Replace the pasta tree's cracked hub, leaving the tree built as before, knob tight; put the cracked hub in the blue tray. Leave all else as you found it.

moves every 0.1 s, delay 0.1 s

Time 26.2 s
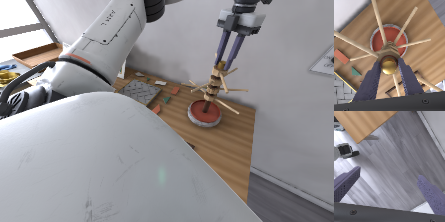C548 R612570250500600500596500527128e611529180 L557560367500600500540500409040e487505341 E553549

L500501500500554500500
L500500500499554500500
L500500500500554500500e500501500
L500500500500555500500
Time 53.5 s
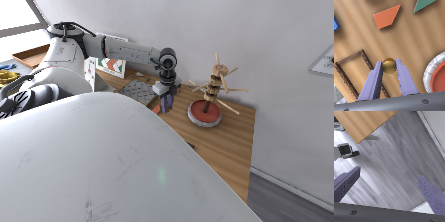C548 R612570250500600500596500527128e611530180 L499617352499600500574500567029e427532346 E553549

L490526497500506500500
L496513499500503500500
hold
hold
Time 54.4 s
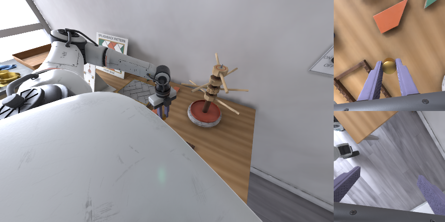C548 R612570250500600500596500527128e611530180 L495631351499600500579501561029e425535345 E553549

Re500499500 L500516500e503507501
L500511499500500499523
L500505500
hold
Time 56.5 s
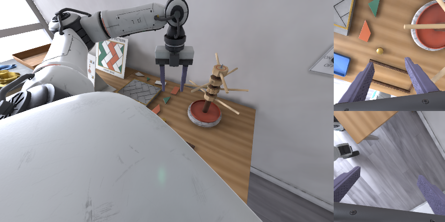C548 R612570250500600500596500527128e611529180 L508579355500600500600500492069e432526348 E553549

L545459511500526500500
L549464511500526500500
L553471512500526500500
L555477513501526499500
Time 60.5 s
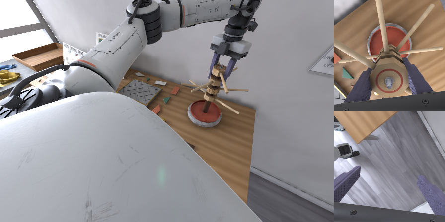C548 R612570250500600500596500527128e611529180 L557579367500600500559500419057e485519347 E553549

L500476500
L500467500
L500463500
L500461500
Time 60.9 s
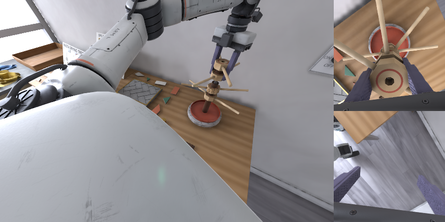C548 R612570250500600500596500527128e611529180 L557570367500600500559500419057e486516346 E553549

L500463499
L500468496
L500476489
L501490471
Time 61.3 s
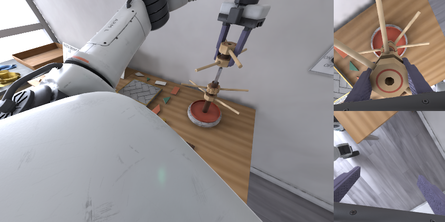C548 R612570250500600500596500527128e611529180 L557554366500600500559500419057e489509342 E553549

L503504455
L503515448
L504523446
L503529448e498506503
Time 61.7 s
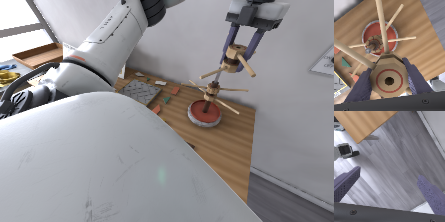C548 R612570250500600500596500527128e611529180 L558554349500600501559501419057e486508343 E553549

L503533449499500500500
L503536451
L503539454
L502543458
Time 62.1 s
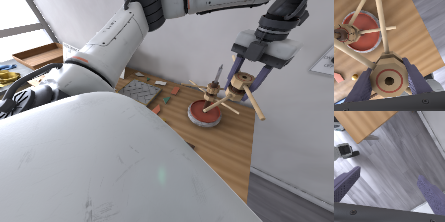C548 R612570250500600500596500527128e611529180 L560568327500600501559501419057e487511344 E553549

L502546461
L502548465
L502549469
L502552474e515520496
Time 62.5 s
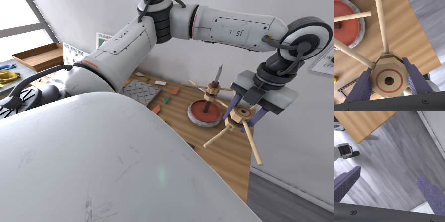C548 R612570250500600500596500527128e611529180 L561589309500600501559501419057e494519343 E553549

L501554478e515522495
L501555484e514526495
L501553490e512526495
L500541494
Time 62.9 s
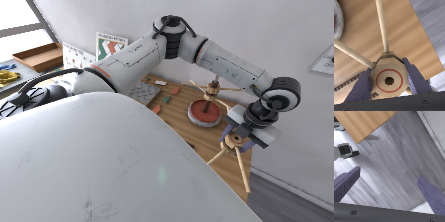C548 R612570250500600500596500527128e611529180 L561613300499600501559501419057e501529341 E553549

L500528497
L500514499
hold
L500499501
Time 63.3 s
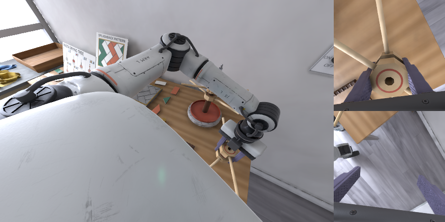C548 R612570250500600500596500527128e611529180 L561626298500600500559500419057e504536339 E553549

hold
hold
hold
L500508500
L500517499
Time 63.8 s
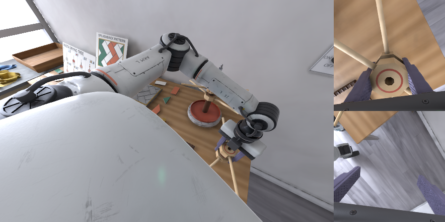C548 R612570250500600500596500527128e611529180 L562627298500600500559500419057e503536340 E553549

L499522499
L500521500
L500516500
L500511500500500499515
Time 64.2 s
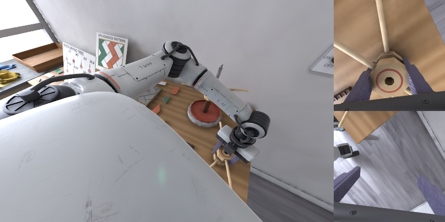C548 R612570250500600500596500527128e611529180 L561636298500600500559501419057e504541339 E553549

hold
L500501500
hold
hold
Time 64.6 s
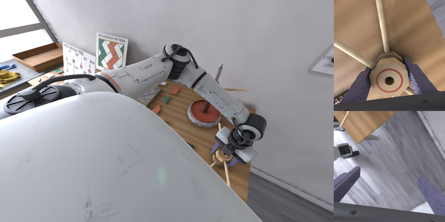C548 R612570250500600500596500527128e611529180 L561638298500600500559500419072e505543338 E553549

hold
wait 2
L500486500
L500471500500500501500
L500461500
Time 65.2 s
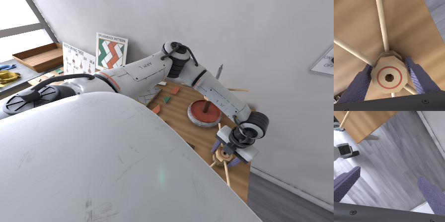C548 R612570250500600500596500527128e611529179 L562634298501600500559500419072e504541339 E553549

L500455501500500500497
L499451505500503500500
L499449511500508501493e490471504
L499448520500511501500
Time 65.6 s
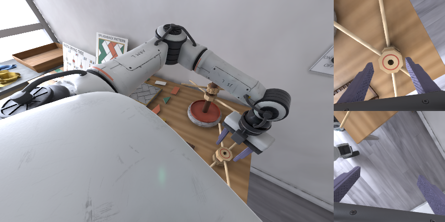C548 R612570250500600500596500527128e611529180 L561613299500600500556500417072e501531341 E553549

L499449528500512501490
L498452534500513500500
L498453536500513500496
L498454538500513501500
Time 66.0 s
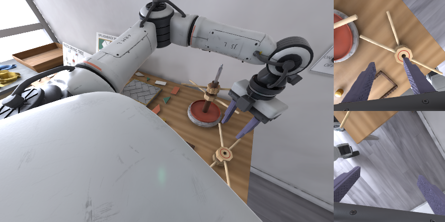C548 R612570250500600500596500527128e611529180 L560591312501600500539500408058e493521344 E553549

L498456540500513501496
L497457541500513500500
L497458542500512500500
L497460544501512501500
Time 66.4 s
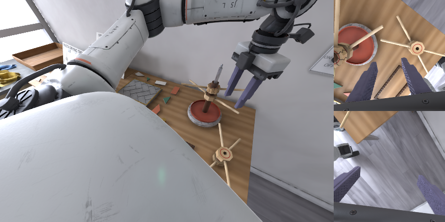C548 R612570250500600500596500527128e611529180 L559571330500600499520499402054e486515345 E553549

L498462545501513500500
L498465547501513500500
L497468549501513500497
L498479548501512500500
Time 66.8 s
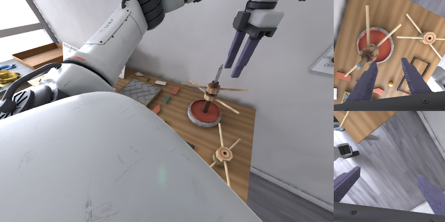C548 R612570250500600500596500527128e611529180 L558554351500600499501499400054e486510344 E553549

L498491543501510500500
L499506529502508501500
L500516514502506501500
L501513505501503500500
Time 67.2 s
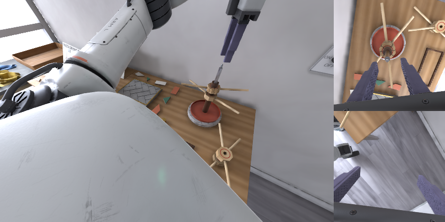C548 R612570250500600500596500527128e611529180 L557552366500600499487499401051e490509342 E553549

hold
hold
hold
hold
hold
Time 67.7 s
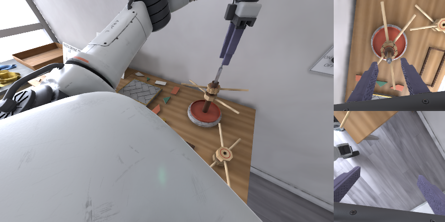C548 R612570250500600500596500527128e611529180 L557554367500600500485500401051e490510342 E553549

L500515500
L500532500
L500542501e489515509
L500545501
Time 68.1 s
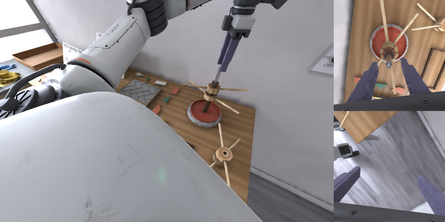C548 R612570250500600500596500527128e611529180 L557564367500600500485500401051e488514344 E553549

L500544500
L500539500
L500527500
L500516500
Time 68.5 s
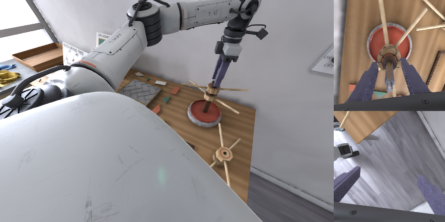C548 R612570250500600500596500527128e611529180 L557582367499600500486500401051e485521347 E553549

L500507499
hold
L500500500
L500500500500500500460
L500500500500500500460
L500500500500500500460
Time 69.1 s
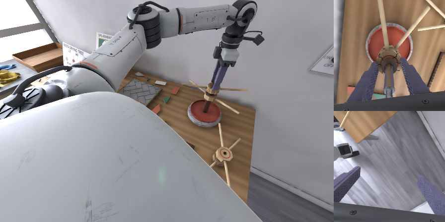C548 R612570250500600500596500527128e611529180 L557585367500600500486500401051e484523348 E553549

hold
L500500500500500500460
L500500500500500500469
hold
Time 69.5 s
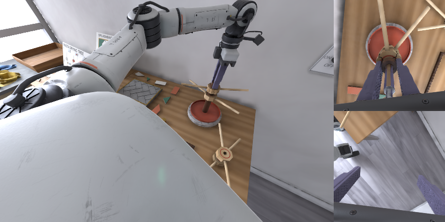C548 R612570250500600500596500527128e611529180 L557585367500600500485500401031e484523348 E553549

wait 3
R494495510503500501490e499491501 L500486500
R487488523507500502470e498483504 L500472500500501500500
R480481535510500502500e498485511 L500461500
R474477544513500503460e498490517 L500455500500500500500
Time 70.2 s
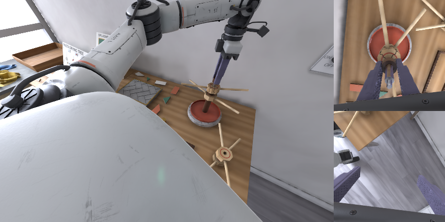C548 R608566257498600507596500527124e610525181 L557576367500600500485500401031e485520347 E553549

R472475548515500504464 L501453500
R472473548515500504466 L500455500
R472473548515500504500 L497465500500499500500
R472473549515500504479 L491478501500498500500
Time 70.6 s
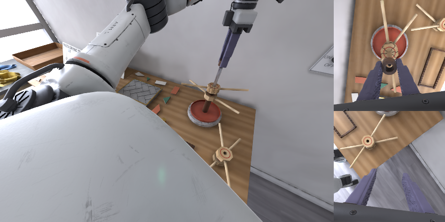C548 R596555278493596528596500527058e609522190 L557556367500600500485500401031e488512344 E553549

R472473549515500504500e495494521 L476494504500494500500
R472472548515500504500e494494521 L460506506500490500500
R471472548515500504500e493495523 L449515507499488500500
R472472548515500504500e492497524 L445520507499487501500
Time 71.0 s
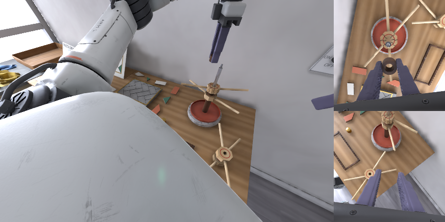C548 R583543299487587548596500527037e607519200 L544555368501600501496501400031e478510347 E553549

R474473546515500504500e492498522 L445523507499486501500
R476475543514500504500e492499520 L445523507499486501500
R481480533511500503500 L444524507499487501500
R487486522508500502500 L445525507499487501500
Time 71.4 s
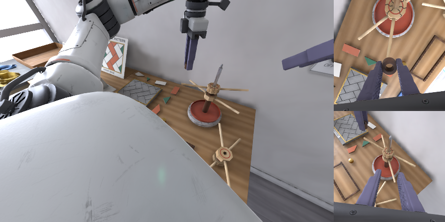C548 R572532318482574564596500527037e602518211 L519565371500600501517500401031e453518351 E553549

R493493511 L446525507500486500500
L446524507500486500500
L446524507500486501500
L447525507499487501500
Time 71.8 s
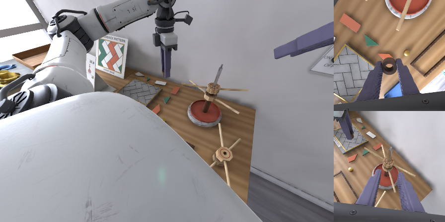C548 R569529323481571568596500527037e601517214 L495576374501600501537500407031e430528347 E553549

L447525507499487501500
L446525507500487501500
R500500500 L446525507500486500500
L447526507500486500500e470518473
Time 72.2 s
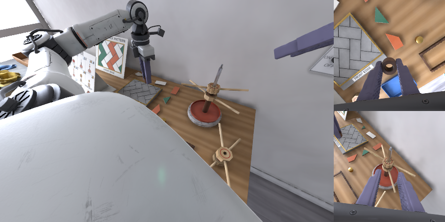C548 R569529322481571568596500527037e601518214 L471587377500600500555500417031e412536337 E553549

L447526507500487501500e474517474
L448526507500487501500e477514474
L447526507500486501500e480512475
L447526507501486500500e482510475
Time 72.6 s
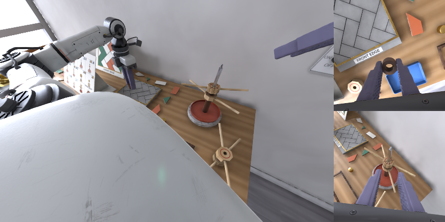C548 R569529323481571568596500527037e601518214 L448599380500600499572499430031e400543325 E553549

L447526507501487500500e485509477
L447526507500487501500e489508481
L447526507500487501500
L447526508501487501500
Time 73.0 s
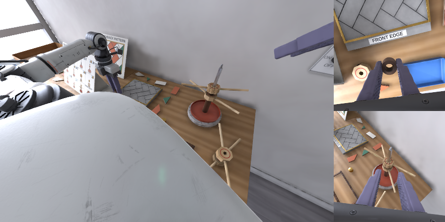C548 R569529323481571568596500527037e601518214 L424611383500600499585499447031e394548316 E553549

L448526507501487500500
L452524506501487500500e498507495
L463518505501490501500
L475512504501494501500
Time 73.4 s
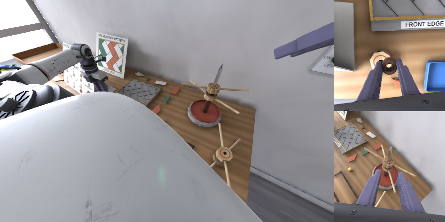C548 R569529323481571568596500527037e601518214 L402622385501600500593499464031e392549311 E553549

L488506502500497501500
hold
hold
hold
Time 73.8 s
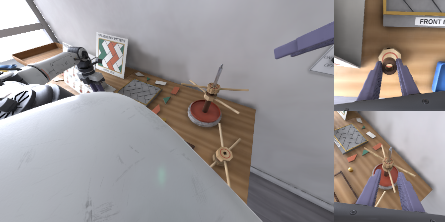C548 R569529323481571568596500527037e601518214 L397624386500600500595500468031e392550312 E553549

hold
hold
L500510500
L501519499
L501518499
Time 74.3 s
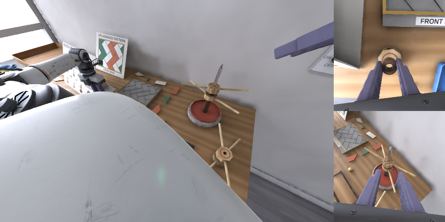C548 R569529323481571568596500527037e601517214 L397627386500600500595500468031e392550312 E553549

L501513500501500499540
L500507500501500499540
L499502500500500500540
L500500500500500500540
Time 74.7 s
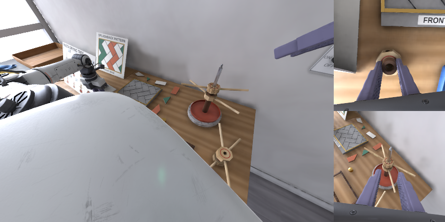C548 R569529323481571568596500527037e601517214 L397632386500600500595500468031e392551312 E553549

L500500500500500500535
L500500500
L500501500
L500508500e501504499
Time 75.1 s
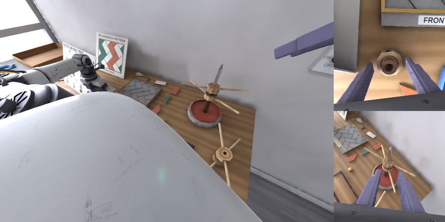C548 R569529323481571568596500527037e601518214 L398632386500600500595500468072e392551312 E553549

L500514500500500500488e502506500
L500511500e502504502
L500505501
hold
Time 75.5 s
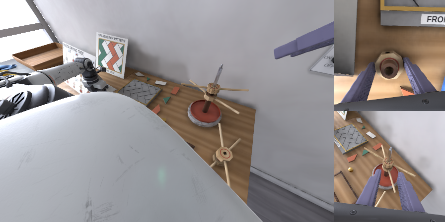C548 R569529323481571568596500527037e601518214 L398636386500600500595500468060e393553312 E553549

L500500500
L500500500500500500460
L500500499500500500460
L500500500500500500490
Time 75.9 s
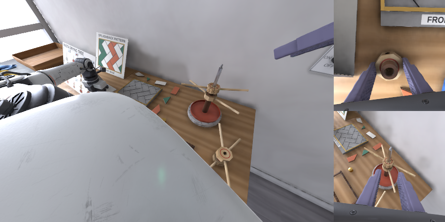C548 R569529323481571568596500527037e601518214 L398637386500600500595500468057e393553313 E553549

L500500500500500500490
L500500500500500500490
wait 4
L500487500
L501472500
L504463499500502501500e496493496
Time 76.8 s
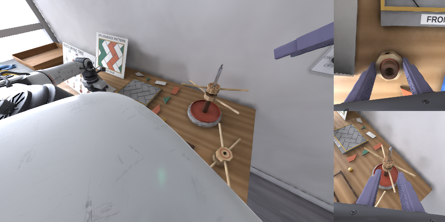C548 R569529323481571568596500527037e601518214 L397634386500600500595500468057e393552312 E553549

L509460498500505501500e497494498
L523460497499508500500e498492498
L537461495499512500500e500493502
L546464494499513500500e503495507
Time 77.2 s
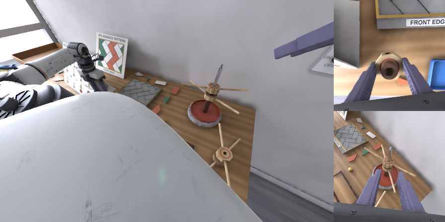C548 R569529323481571568596500527037e601518214 L403617385500600501592500461057e391549310 E553549

L549467493499513500500e505496510
L551469494499513499500
L552470494499513499500
L552472493499513500500e511485520
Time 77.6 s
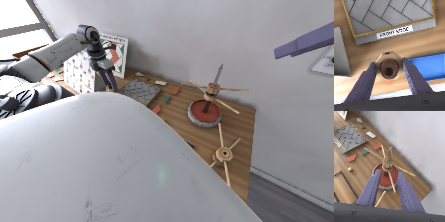C548 R569529323481571568596500527037e601517214 L424602383500600501583501444057e393546315 E553549

L553473493500513500500
L553474493500514499500
L553474493499514499500
L553475493499513500500
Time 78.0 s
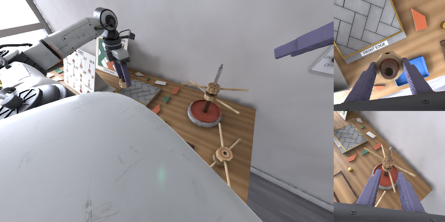C548 R569529323481571568596500527037e601517214 L447589380500600501569501428057e399541325 E553549

L554475493500513500500
L554476493500513499500
L553476493500513499500
L554476493500513500500
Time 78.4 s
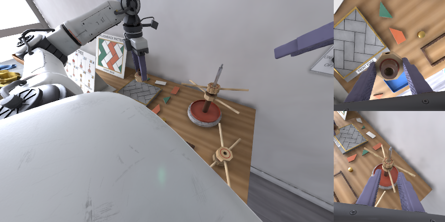C548 R569529323481571568596500527037e601517214 L471578377500600501553501415057e412535337 E553549

L554477493500513500500e541481521
L555478493500513499500
L555477493500513499500
L555479493500513500500
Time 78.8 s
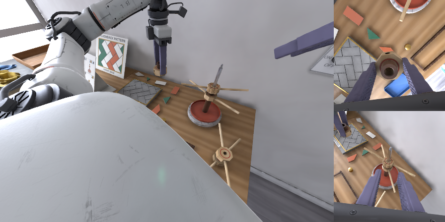C548 R569529323481571568596500527037e601517214 L495568374500600500535500406057e430528347 E553549

L555480493500513500500
L555481493500513499500e547476502
L556481493500513499500e547470496
L556481493501513499500e550469491
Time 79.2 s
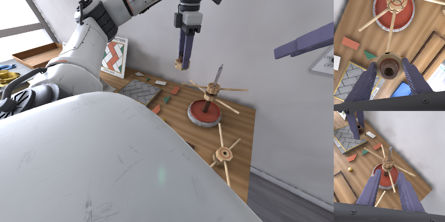C548 R569529323481571568596500527037e601517214 L519559371499600499515499401057e453518351 E553549

L556483493501513499500e552477488
L555486494501513499500
L552491494501512499500
L540499495501509499500
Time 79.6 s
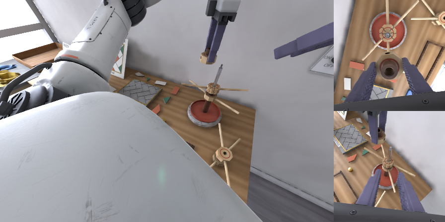C548 R569529323481571568596500527037e601518214 L544551368499600499495499400057e477508346 E553549

L525505497501506499500
L511505500
L502502501500501500500
hold
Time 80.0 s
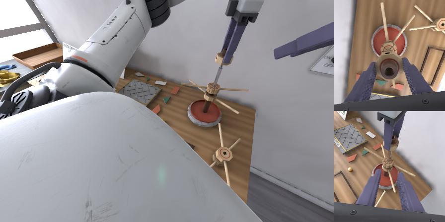C548 R569529323481571568596500527037e601518214 L557552366500600500485500401057e490508341 E553549

L500500500
hold
L500501500
L501506500
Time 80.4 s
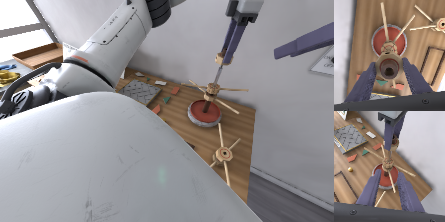C548 R569529323481571568596500527037e601518214 L557552366500600500485500401057e490508341 E553549

L501512500
L501516500
L500517500
L500519500
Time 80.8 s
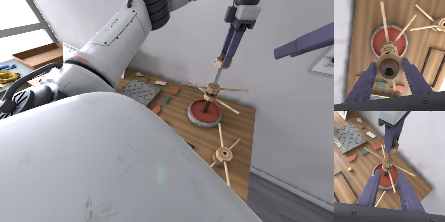C548 R569529323481571568596500527037e601518214 L557557366500600500485500401057e489510342 E553549

L500522500
L500529500
L500534500
L500534500
